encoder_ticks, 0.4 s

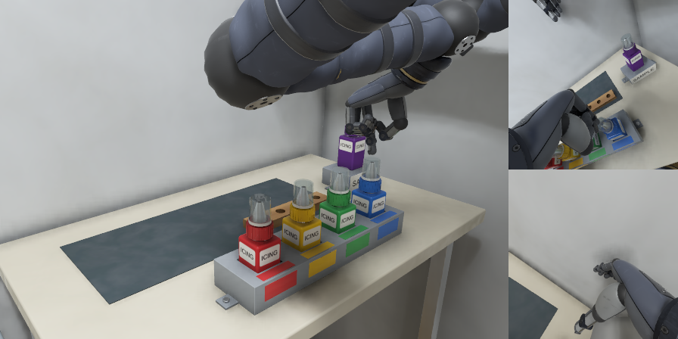R joints 63 26 -40 83 36 -89 32, 681 -190 314, 0 0 -100, 100 0 0, 96, tips 15 -12 123, 21 106 124, 4 106 125, -13 107 122, -28 104 102. L joints 60 -4 -92 105 24 -106 99, 383 -130 158, 0 0 -100, -100 0 0, 0, tips 22 -44 81, 17 -48 125, 6 -44 74, -10 -40 66, -22 -39 60. Torso joints 831. Camera 21 504 374, 67 -66 -34, -70 -72 0
2764,2342,1589,2990,2453,1039,2408,96,15,-12,123,21,106,124,4,106,125,-13,107,122,-28,104,102,2728,2008,1000,3241,2321,839,3177,0,22,-44,81,17,-48,125,6,-44,74,-10,-40,66,-22,-39,60,831

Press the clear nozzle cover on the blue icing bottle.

2765,2341,1589,2982,2454,1043,2404,96,15,-12,123,21,106,124,4,106,125,-13,107,122,-28,104,102,2706,2011,976,3216,2293,873,3183,0,22,-44,81,18,-48,124,6,-44,74,-10,-40,67,-22,-39,60,831
